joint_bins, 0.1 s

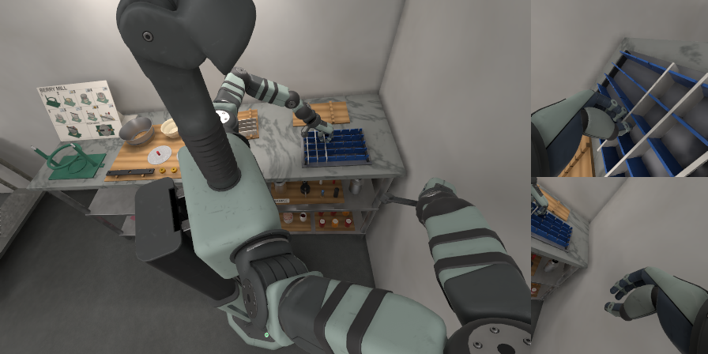R joints 152 36 28 128 18 8 -40, 482 -133 302, 15 9 -99, 85 49 17, 14, tips 13 26 105, 20 53 106, 5 52 106, -9 34 55. L joints 79 71 68 91 20 3 -96, 502 372 35, 2 2 -100, -92 39 -1, 0, tips 12 -32 105, 20 -44 105, 6 -44 106, -8 -35 53. Torso joints 830. Base. Camera 85 -301 862, 9 58 -81, 93 -34 -13

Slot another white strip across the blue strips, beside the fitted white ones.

128 128 128 128 128 128 128 45 128 128 128 128 128 128 128 128 128 128 128 128 128 128 128 128 128 128 128 0 128 129 128 128 127 129 128 127 128 128 128 128 128 128 128 128
